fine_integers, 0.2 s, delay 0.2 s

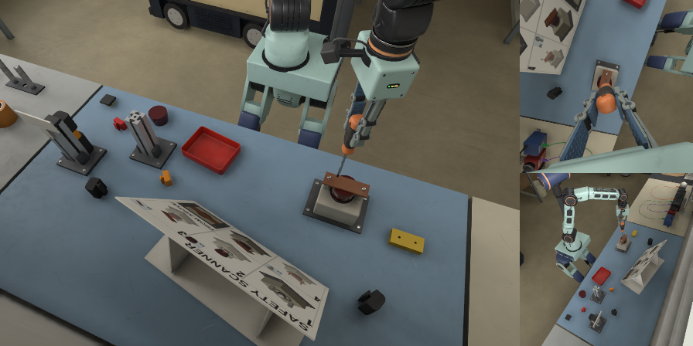R 394 262 1110, 0 0 -100, -87 -49 0, 31. Base. Camera 828 237 1573, -49 -20 -84, -37 93 0
39428,26181,111029,27130,-15801,68,3124,0,0,0

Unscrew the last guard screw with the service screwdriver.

39276,28848,110968,17724,-25989,60,0,-10,-2,0
